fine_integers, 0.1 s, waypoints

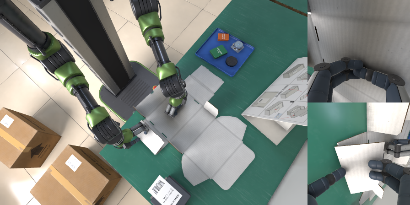R 444 -220 37, 29 58 -76, 7 78 62, 42, tips 0 -33 129, 12 26 130, -12 26 130. L 486 -48 -1, 14 -43 -89, 8 90 -42, 0, tips 0 -1 123, 12 -1 124, -12 -1 127. Base. Camera 627 -229 846, -29 18 -94, 76 64 -11
44365,-22020,3677,2327,27188,9299,4180,0,-3292,12902,1151,2577,12969,-1151,2619,12961,48563,-4837,-62,671,29173,-6563,0,0,-115,12280,1152,-122,12380,-1151,-61,12694,0,0,0

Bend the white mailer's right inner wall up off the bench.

44540,-21608,4677,2402,26871,10090,4175,0,-2935,12857,1151,2752,13036,-1151,2819,13061,48358,-4590,-760,676,29164,-6578,0,0,-1224,11594,1151,978,12180,-1151,1040,12093,-68,-19,3
